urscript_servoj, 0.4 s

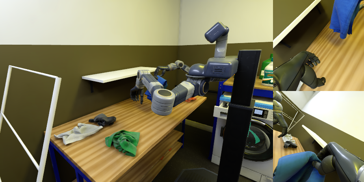R joints 49 73 -61 107 75 -50 5, 532 -60 1113, 39 43 -82, 56 60 58, 1, tips 23 33 123, 22 53 126, 3 47 125, -11 42 119, -28 49 109. L joints 79 88 -77 111 90 -65 8, 454 270 1000, 0 -3 -100, -91 42 -1, 50, tips 15 -14 124, 21 -79 125, 4 -79 125, -12 -80 121, -28 -82 109. Torso joints 532. Base. Camera -182 1013 1354, 64 -72 -28, -75 -66 -3
servoj([0.8544, 1.2728, -1.0652, 1.8748, 1.3129, -0.8660, 0.0805]) # right
rq_move(251) # right
set_thumb([0.023, 0.033, 0.123]) # right
set_index([0.022, 0.053, 0.126]) # right
set_middle([0.003, 0.047, 0.125]) # right
set_ring([-0.011, 0.042, 0.119]) # right
set_little([-0.028, 0.049, 0.109]) # right
servoj([1.3847, 1.5361, -1.3356, 1.9360, 1.5656, -1.1428, 0.1313]) # left
rq_move(121) # left
set_thumb([0.015, -0.014, 0.124]) # left
set_index([0.021, -0.079, 0.125]) # left
set_middle([0.004, -0.079, 0.125]) # left
set_ring([-0.012, -0.080, 0.121]) # left
set_little([-0.028, -0.082, 0.109]) # left
set_torso([0.532])
set_base([0.000, 0.000, 0.0000])

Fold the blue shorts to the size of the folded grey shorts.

servoj([0.7883, 1.2818, -1.0802, 1.9120, 0.9534, -0.9035, 0.4174]) # right
rq_move(255) # right
set_thumb([0.022, 0.074, 0.101]) # right
set_index([0.017, 0.022, 0.110]) # right
set_middle([0.005, 0.035, 0.118]) # right
set_ring([-0.012, 0.041, 0.119]) # right
rq_move(122) # left
set_index([0.021, -0.080, 0.125]) # left
set_middle([0.004, -0.080, 0.125]) # left
set_ring([-0.012, -0.079, 0.121]) # left
set_base([0.000, 0.000, -0.0001])
